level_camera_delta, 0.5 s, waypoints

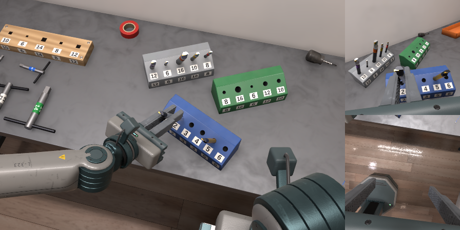R 104 550 60, 0 100 0, 97 0 -25, 128. L -4 727 414, 58 42 69, 77 0 -64, 11. Camera 870, -1 87 49, 100 1 0

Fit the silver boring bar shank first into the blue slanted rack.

R500500500500500500500 L522509489500500500489
